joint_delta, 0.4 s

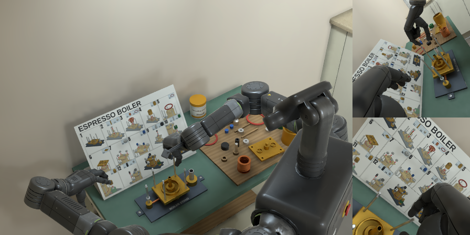R joints 77 27 -81 111 38 -103 94, 488 -82 177, 5 -2 -100, 94 -33 5, 15, tips 15 26 124, 15 68 125, 7 43 74, -10 40 66, -21 39 60. L joints 77 22 -42 32 101 -99 -87, 597 196 208, -3 -28 -96, 9 95 -28, 96, tips 15 12 123, 21 -106 124, 4 -106 125, -13 -107 122, -28 -104 102. Torso joints 291. Base. Camera -147 727 1281, 45 -60 -66, -83 -56 -6

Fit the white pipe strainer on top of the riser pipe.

R480685515584514581444499t500500500i500500500m500500500r500500500l500500500 B500500500
